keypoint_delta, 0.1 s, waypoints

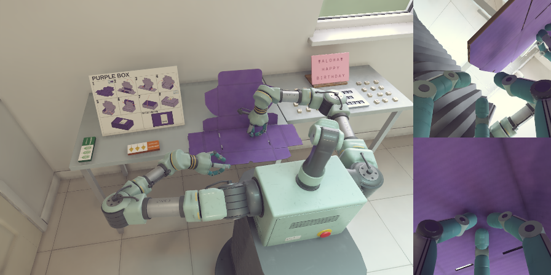R 222 907 908, -7 100 3, 74 3 67, 14, tips 0 -16 147, 13 8 147, -11 6 146. L 62 901 703, 83 48 27, -14 -30 94, 34, tips 0 25 147, 21 -12 146, -22 -12 147. Base. Camera 1724, -1 72 70, 100 2 0

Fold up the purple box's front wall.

R500511500487499486516500512t500494503i504503502m486511506 L531513532499499505501501497t500500500i501499501m500500500 B500499500
